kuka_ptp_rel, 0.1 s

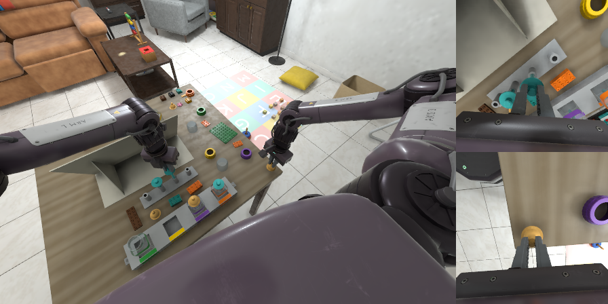R joints 91 76 -127 105 -55 -8 -162, 367 -397 61, 0 0 -100, 99 15 0, 11. L joints 93 6 -115 74 -67 9 -56, 516 14 131, 0 0 -100, -58 -82 0, 15. Torso joints 778. Base. Head -28 55. Camera 120 -37 718, 50 -27 -83, -47 -88 0

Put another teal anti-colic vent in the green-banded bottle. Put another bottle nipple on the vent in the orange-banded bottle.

R: PTP_REL {A1 2.20, A2 0.19, A3 1.47, A4 3.21, A5 -3.80, A6 0.06, A7 3.22}
R: GRIP(8.8)
L: PTP_REL {A1 3.07, A2 2.17, A3 0.74, A4 4.21, A5 -1.24, A6 1.23, A7 1.57}
L: GRIP(12.0)
